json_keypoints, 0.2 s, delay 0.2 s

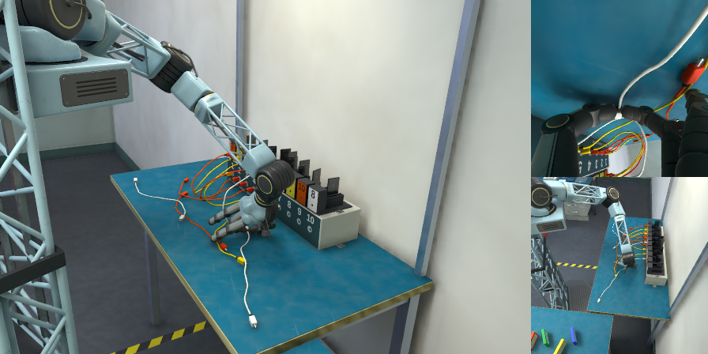R 591 -82 817, 19 50 -84, -81 56 15, 6, tips 0 -16 158, 30 112 167, 0 13 160, -30 112 167. Camera -370 -868 1493, 74 56 -37, 61 -79 4
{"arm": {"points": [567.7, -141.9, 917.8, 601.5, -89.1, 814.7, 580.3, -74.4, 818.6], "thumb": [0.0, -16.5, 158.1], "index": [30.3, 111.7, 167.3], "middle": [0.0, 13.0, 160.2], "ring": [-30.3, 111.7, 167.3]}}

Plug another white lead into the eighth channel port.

{"arm": {"points": [566.4, -142.7, 968.3, 601.1, -89.8, 865.9, 585.9, -77.3, 869.2], "thumb": [0.0, -11.3, 155.8], "index": [30.3, 98.7, 174.8], "middle": [0.0, 5.2, 156.2], "ring": [-30.3, 98.7, 174.8]}}
